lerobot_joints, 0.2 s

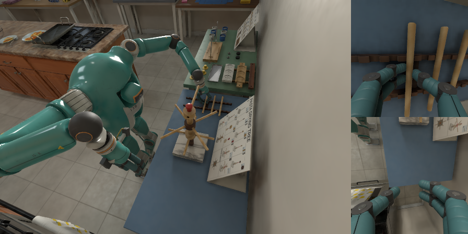R joints 133 108 -102 116 109 -92 33, 368 -401 379, 18 1 -98, 98 0 18, 34, tips 0 -26 146, 12 25 146, -12 25 147. L joints 62 68 -73 101 -116 60 54, 491 303 25, 26 0 -97, 97 1 26, 7, tips 0 12 146, 12 -12 146, -12 -12 147. Torso joints 478. Base. Camera 624 -547 902, -27 58 -77, 95 30 -10
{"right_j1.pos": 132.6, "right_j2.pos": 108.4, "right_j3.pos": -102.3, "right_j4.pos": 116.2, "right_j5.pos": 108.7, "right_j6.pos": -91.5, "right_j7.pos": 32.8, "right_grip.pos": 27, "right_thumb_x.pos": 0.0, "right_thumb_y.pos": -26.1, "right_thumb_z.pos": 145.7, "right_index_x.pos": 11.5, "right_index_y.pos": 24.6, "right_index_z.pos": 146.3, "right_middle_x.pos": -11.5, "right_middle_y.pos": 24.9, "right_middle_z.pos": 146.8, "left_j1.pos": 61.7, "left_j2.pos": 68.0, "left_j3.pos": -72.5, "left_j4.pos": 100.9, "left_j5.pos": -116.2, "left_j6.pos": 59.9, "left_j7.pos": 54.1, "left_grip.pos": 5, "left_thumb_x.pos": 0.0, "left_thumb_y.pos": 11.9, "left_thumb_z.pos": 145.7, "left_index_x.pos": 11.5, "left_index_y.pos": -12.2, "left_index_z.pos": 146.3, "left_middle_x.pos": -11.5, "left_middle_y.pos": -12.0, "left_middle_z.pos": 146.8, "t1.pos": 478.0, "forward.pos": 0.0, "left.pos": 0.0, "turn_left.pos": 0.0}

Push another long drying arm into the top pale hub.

{"right_j1.pos": 132.6, "right_j2.pos": 108.5, "right_j3.pos": -102.3, "right_j4.pos": 116.2, "right_j5.pos": 108.7, "right_j6.pos": -91.5, "right_j7.pos": 32.8, "right_grip.pos": 26, "right_thumb_x.pos": 0.0, "right_thumb_y.pos": -26.0, "right_thumb_z.pos": 145.8, "right_index_x.pos": 11.5, "right_index_y.pos": 24.3, "right_index_z.pos": 146.2, "right_middle_x.pos": -11.5, "right_middle_y.pos": 24.3, "right_middle_z.pos": 146.8, "left_j1.pos": 61.7, "left_j2.pos": 68.0, "left_j3.pos": -72.5, "left_j4.pos": 101.0, "left_j5.pos": -116.2, "left_j6.pos": 59.9, "left_j7.pos": 54.1, "left_grip.pos": 0, "left_thumb_x.pos": 0.0, "left_thumb_y.pos": 0.7, "left_thumb_z.pos": 141.3, "left_index_x.pos": 11.5, "left_index_y.pos": -4.3, "left_index_z.pos": 142.8, "left_middle_x.pos": -11.5, "left_middle_y.pos": -2.1, "left_middle_z.pos": 143.0, "t1.pos": 478.0, "forward.pos": 0.0, "left.pos": 0.0, "turn_left.pos": 0.0}
